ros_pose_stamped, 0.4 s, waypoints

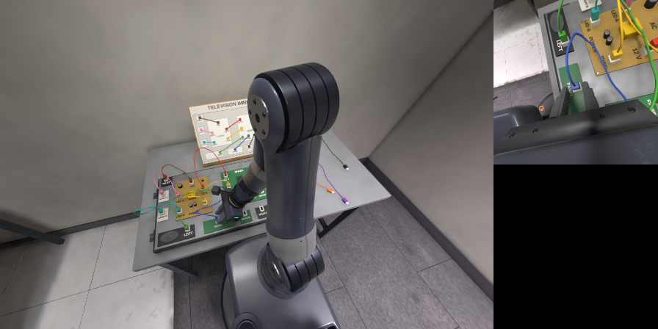R 283 173 90, 0 57 -82, 100 0 0, 27. Base. Head -15 51. Camera 15 134 722, 61 -16 -78, -26 -97 0
pose: {position: {x: 0.2829, y: 0.1732, z: 0.0898}, orientation: {x: -0.673, y: -0.676, z: -0.212, w: 0.213}}
gripper: {position: 0.0267}
base: {forward: 0.0000, left: 0.0000, turn_left: 0.000}
head: {pan: -0.262, tilt: 0.889}

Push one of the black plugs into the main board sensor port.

pose: {position: {x: 0.2848, y: 0.1416, z: 0.1698}, orientation: {x: -0.674, y: -0.675, z: -0.211, w: 0.213}}
gripper: {position: 0.0317}
base: {forward: 0.0000, left: -0.0004, turn_left: 0.000}
head: {pan: -0.261, tilt: 0.888}
